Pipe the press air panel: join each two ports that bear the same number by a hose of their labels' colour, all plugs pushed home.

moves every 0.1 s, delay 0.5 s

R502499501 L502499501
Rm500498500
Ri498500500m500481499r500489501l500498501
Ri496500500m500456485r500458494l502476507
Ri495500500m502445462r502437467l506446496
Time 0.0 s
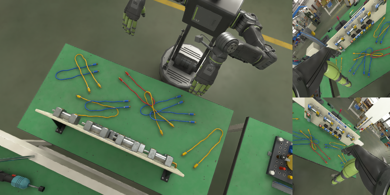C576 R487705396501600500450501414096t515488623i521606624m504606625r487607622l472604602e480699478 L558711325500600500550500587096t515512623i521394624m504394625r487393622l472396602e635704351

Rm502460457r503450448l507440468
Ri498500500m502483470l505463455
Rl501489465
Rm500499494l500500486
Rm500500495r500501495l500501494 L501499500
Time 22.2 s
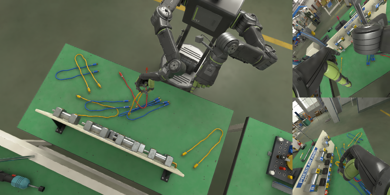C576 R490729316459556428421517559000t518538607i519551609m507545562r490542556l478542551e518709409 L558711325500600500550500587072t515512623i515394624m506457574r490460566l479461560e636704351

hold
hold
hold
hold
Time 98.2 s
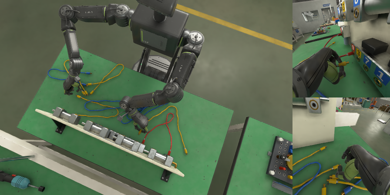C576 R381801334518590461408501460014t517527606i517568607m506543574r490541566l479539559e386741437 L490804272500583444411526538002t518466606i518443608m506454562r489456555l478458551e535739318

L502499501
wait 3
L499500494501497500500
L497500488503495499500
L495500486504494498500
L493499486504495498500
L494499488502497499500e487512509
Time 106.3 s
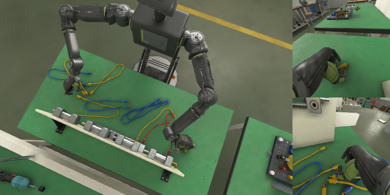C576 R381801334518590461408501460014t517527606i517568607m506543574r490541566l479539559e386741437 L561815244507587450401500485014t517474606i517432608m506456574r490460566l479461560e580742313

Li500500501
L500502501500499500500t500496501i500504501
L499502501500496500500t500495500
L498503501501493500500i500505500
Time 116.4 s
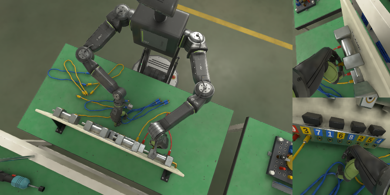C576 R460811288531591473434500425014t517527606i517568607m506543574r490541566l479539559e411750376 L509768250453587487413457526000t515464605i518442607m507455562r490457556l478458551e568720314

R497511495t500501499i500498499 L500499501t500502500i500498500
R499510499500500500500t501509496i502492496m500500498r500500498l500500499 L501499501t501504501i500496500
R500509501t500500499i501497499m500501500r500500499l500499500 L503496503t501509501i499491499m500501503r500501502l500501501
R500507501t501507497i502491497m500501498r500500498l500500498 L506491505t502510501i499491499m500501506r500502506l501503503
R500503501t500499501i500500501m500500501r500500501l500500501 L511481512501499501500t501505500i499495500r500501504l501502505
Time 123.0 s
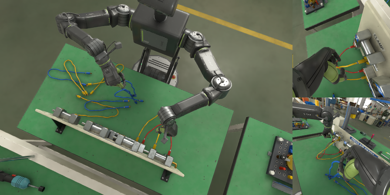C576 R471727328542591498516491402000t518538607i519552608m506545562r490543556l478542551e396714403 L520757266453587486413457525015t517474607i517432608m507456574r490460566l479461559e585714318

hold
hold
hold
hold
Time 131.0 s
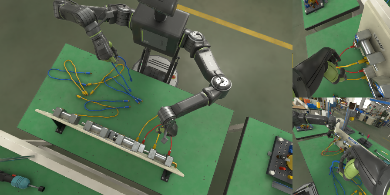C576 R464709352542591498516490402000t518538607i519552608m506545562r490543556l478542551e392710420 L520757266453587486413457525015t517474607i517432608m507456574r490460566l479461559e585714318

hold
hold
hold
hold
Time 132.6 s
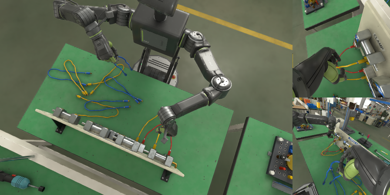C576 R464709352542591498516490402000t518538607i519552608m506545562r490543556l478542551e392710420 L520757266453587486413457525015t517474607i517432608m507456574r490460566l479461559e585714318

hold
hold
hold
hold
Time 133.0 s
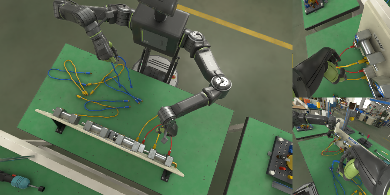C576 R464709352542591498516490402000t518538607i519552608m506545562r490543556l478542551e392710420 L520757266453587486413457525015t517474607i517432608m507456574r490460566l479461559e585714318

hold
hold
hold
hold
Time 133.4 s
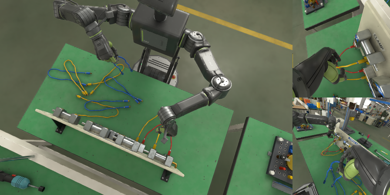C576 R464709352542591498516490402000t518538607i519552608m506545562r490543556l478542551e392710420 L520757266453587486413457525015t517474607i517432608m507456574r490460566l479461559e585714318

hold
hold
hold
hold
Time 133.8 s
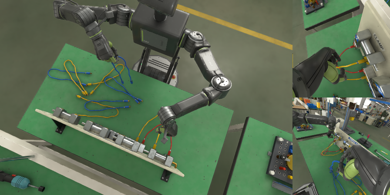C576 R464709352542591498516490402000t518538607i519552608m506545562r490543556l478542551e392710420 L520757266453587486413457525015t517474607i517432608m507456574r490460566l479461559e585714318

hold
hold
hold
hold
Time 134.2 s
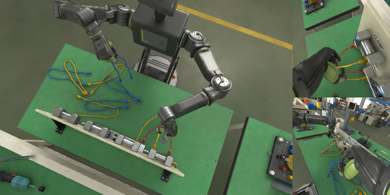C576 R464709352542591498516490402000t518538607i519552608m506545562r490543556l478542551e392710420 L520757266453587486413457525015t517474607i517432608m507456574r490460566l479461559e585714318

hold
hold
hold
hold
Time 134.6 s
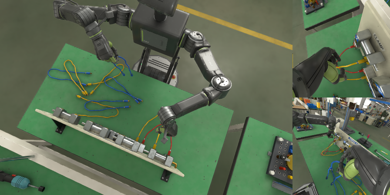C576 R464709352542591498516490402000t518538607i519552608m506545562r490543556l478542551e392710420 L520757266453587486413457525015t517474607i517432608m507456574r490460566l479461559e585714318

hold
R501499497500502500500
R503500491500504500500
R505500480501508500500
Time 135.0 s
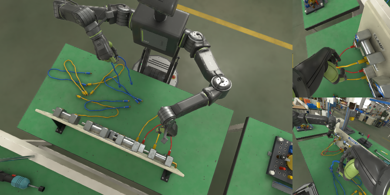C576 R464709352542591498516490402000t518538607i519552608m506545562r490543556l478542551e392710420 L520757266453587486413457525015t517474607i517432608m507456574r490460566l479461559e585714318

R507500469501513500500
R508502462502516500500t503522485i505480485
R509503459502517500500t502518489i504484489m500501499r500501499l500500499
R509504459501517500500t502519487i504483487m500501500e520482475
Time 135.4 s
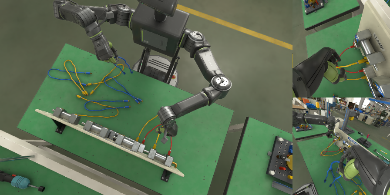C576 R464710350542591497513491401000t518538607i519552608m506545562r490543556l478542551e393710419 L520757266453587486413457525015t517474607i517432608m507456574r490460566l479461559e585714318

R510505459501517500500t503521485i505481485
R510507460501517500500t503524483i505479483m500500501l500500501
R509510461501517499500t504525481i506477480r500499501
R509513461501517499500
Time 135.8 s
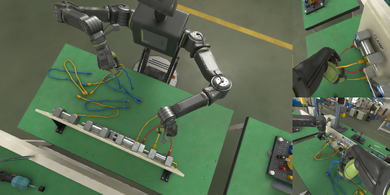C576 R467711334541591491492494401000t518538607i519552608m506545562r490543556l478542551e398704409 L520757266453587486413457525015t517474607i517432608m507456574r490460566l479461559e585714318

R509516462501517499500l501500500
R509520464501516499500
R509524468500515499500
R508530475500512499500t504525481
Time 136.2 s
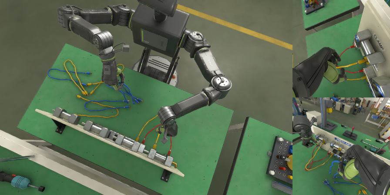C576 R471714316539591484467497406000t518538607i519552608m506546562r490544555l478542551e408697398 L520757266453587486413457525015t517474607i517432608m507456574r490460566l479461559e585714318

R506535483500508500500
R503540493500504500500t503524483i505479482e503510489
R503542502t502520487i504482486m500500499r499501499
R505540510t502516490i503485490m500500498r499501498l500501499
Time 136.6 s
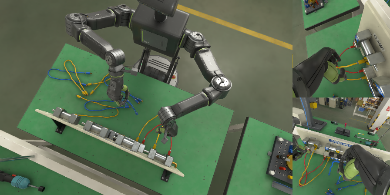C576 R475724299535591477445500416000t518538607i519552608m506546562r490543556l478542551e419696386 L520757266453587486413457525015t517474607i517432608m507456574r490460566l479461559e585714318

R510537515t501513492i502488492m500500499r500501499
R518531522
R524527527m500500501r500500501l500499501
R525524528
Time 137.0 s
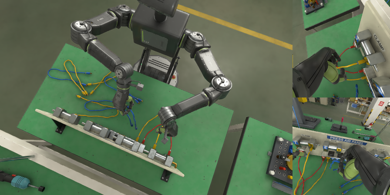C576 R477741294533591475439500421000t518538607i519552608m506546562r490543556l478542551e421700380 L520757266453587486413457525015t517474607i517432608m507456574r490460566l479461559e585714318

R524524528
R522526528l501500500
R522528527
R522528526
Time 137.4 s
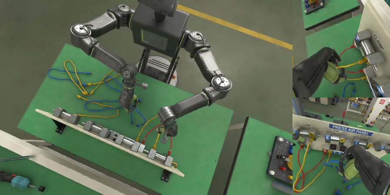C576 R484755302533591474439499421000t518537607i520552609m506546561r490544555l478543550e421704378 L520757266453587486413457525015t517474607i517432608m507456574r490460566l479461559e585714318

R522529525e518507485
R521530525
R520530525
R519531524
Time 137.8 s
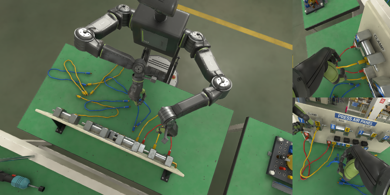C576 R495767314533591474439499421000t518537607i520552609m506546562r490544556l478542551e425706374 L520757266453587486413457525015t517474607i517432608m507456574r490460566l479461559e585714318

R519532522501500499500
R518534521e521530483
R517535520e515548483
R516536519e512563486
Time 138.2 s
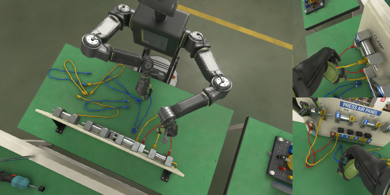C576 R504780324533591474439499421000t518537607i520552609m506546562r490544556l478542551e434710367 L520757266453587486413457525015t517474607i517432608m507456574r490460566l479461559e585714318

R515535517e509566492 Le499499500
R513535516e510562498
R511532514499500500500e508554502
R508524510e505542505
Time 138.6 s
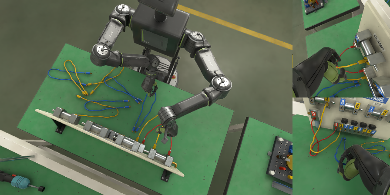C576 R513796333533591475439500421000t518538607i520552609m506546562r490544556l478542551e443724359 L520757266453587486413457525015t517474607i517432608m507456574r490460566l479461559e585714318

R505515506e501531506
R501506503e499516504
R500502502
hold
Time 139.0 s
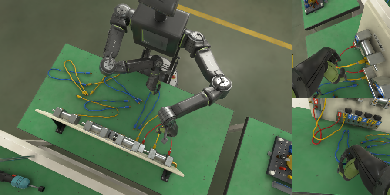C576 R518811339533591475439500421000t518538607i520552609m506546562r490544556l478542551e447750358 L520757266453587486413457525015t517474607i517432608m507456574r490460566l479461559e585714319

hold
hold
hold
R499498501
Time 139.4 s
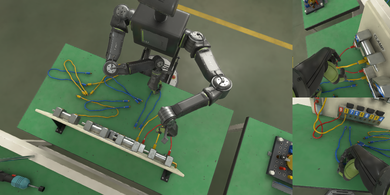C576 R520816340533591474439500421000t518538607i520552609m506546562r490544556l478542551e447759359 L520757266453587486413457525015t517474607i517432608m507456574r490460566l479461559e585714319

hold
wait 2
Rt500511493i501490493m500499502r500499501l500500501
Rt500503497i500500497m500499505r500500503l501498504e497506502
Rt499493500i498511499m500497508r500496506l501498506
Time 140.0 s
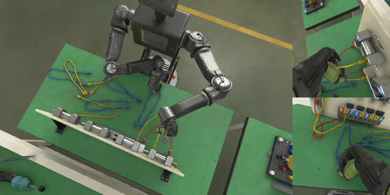C576 R520815340533591474439500421000t518538607i520552609m506546562r490544556l478542551e447759359 L520757266453587486413457525015t517474607i517432608m507456574r490460566l479461559e585714319

Rt499489501i497515500m500499507r500498505l501498507
Rt499487502i497514500m500500506r500498506
Rt500493501i499507500m500501505r500500504l500499503
Rt500498499i500501500r500500502
R500498502i500499500r500500502
R500494502t500501499e498503501
